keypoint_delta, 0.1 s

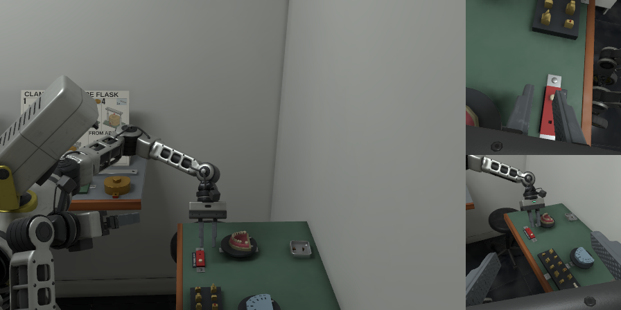R -228 609 898, 47 39 79, 86 -38 -33, 110. L -38 910 1245, 4 79 -62, -100 1 -5, 24. Camera 975, 2 44 90, 100 -4 0

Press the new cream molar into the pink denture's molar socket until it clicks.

R500500500 L481518486503498499503499502
